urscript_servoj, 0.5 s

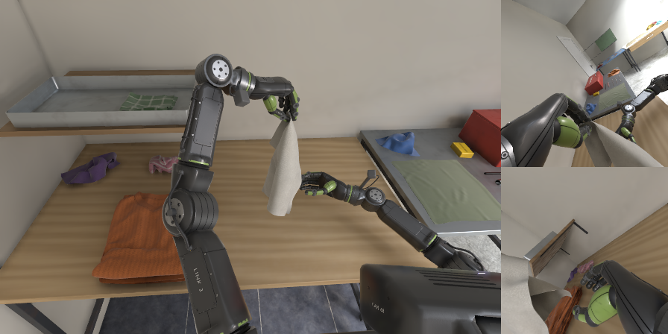R joints 59 33 -56 81 137 -31 19, 579 1 157, -24 97 2, 97 25 0, 40, tips 15 19 124, 21 74 125, 4 74 125, -13 75 122, -27 76 109. L joints 112 22 -51 44 115 -88 -34, 550 92 435, 12 -43 -90, -24 86 -44, 0, tips 17 -44 122, 22 -58 126, 4 -55 125, -13 -50 122, -28 -52 109. Torso joints 274. Base. Camera -46 231 777, 76 -6 -65, -6 -100 1
servoj([1.0315, 0.5708, -0.9843, 1.4072, 2.3864, -0.5335, 0.3270]) # right
rq_move(149) # right
set_thumb([0.015, 0.019, 0.124]) # right
set_index([0.021, 0.074, 0.125]) # right
set_middle([0.004, 0.074, 0.125]) # right
set_ring([-0.013, 0.075, 0.122]) # right
set_little([-0.027, 0.076, 0.109]) # right
servoj([1.9560, 0.3837, -0.8971, 0.7705, 2.0064, -1.5388, -0.5867]) # left
rq_move(255) # left
set_thumb([0.017, -0.044, 0.122]) # left
set_index([0.022, -0.058, 0.126]) # left
set_middle([0.004, -0.055, 0.125]) # left
set_ring([-0.013, -0.050, 0.122]) # left
set_little([-0.028, -0.052, 0.109]) # left
set_torso([0.274])
set_base([0.000, 0.000, 0.0000])

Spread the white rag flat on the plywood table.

servoj([1.0354, 0.5332, -1.0131, 1.4125, 2.3510, -0.4416, 0.3571]) # right
set_little([-0.027, 0.077, 0.109]) # right
rq_move(254) # left
set_thumb([0.019, -0.068, 0.110]) # left
set_index([0.020, -0.039, 0.118]) # left
set_middle([0.005, -0.048, 0.122]) # left
set_little([-0.028, -0.051, 0.109]) # left
set_base([0.000, 0.000, 0.0002])
